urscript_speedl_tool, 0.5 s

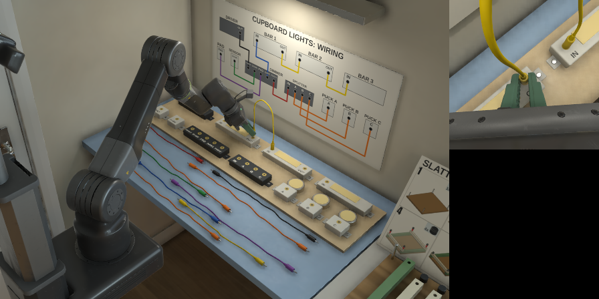R 115 1165 1609, 58 81 9, 14 0 -99, 12. Camera 1233, 1 61 79, 100 -1 0

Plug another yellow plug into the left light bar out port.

speedl(in_tool([-0.018, 0.001, 0.024, 0.00, 0.00, 0.00]), a=5)
rq_move(255)
